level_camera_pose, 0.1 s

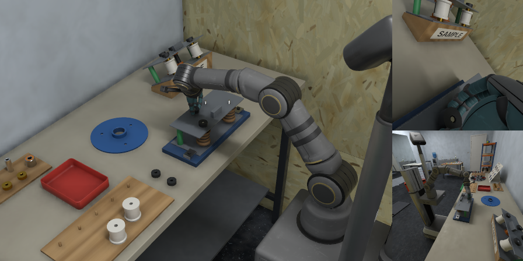R -21 902 1297, 0 100 0, 33 0 94, 25, tips 13 19 105, 20 57 106, 6 57 105. Base. Camera 1012, -1 61 79, 100 2 0
R495726574500600500533500594025t500500500i500500500m500500500 B500500500

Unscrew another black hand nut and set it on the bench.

R495726574500600500533500594007t502525492i499490496m499487495
